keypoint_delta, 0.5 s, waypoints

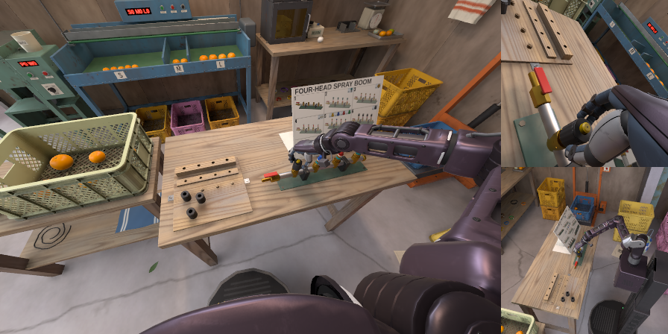R 174 473 387, 1 100 0, -72 1 69, 34, tips 13 16 104, 20 63 105, 5 62 105, -8 34 52, -18 33 47. Base. Head -9 52. Camera 576, 0 79 61, 100 0 0

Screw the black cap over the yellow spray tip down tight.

R500500500509501543490500459t500504500i500496500m500496500r500500502l500500503 B500500500
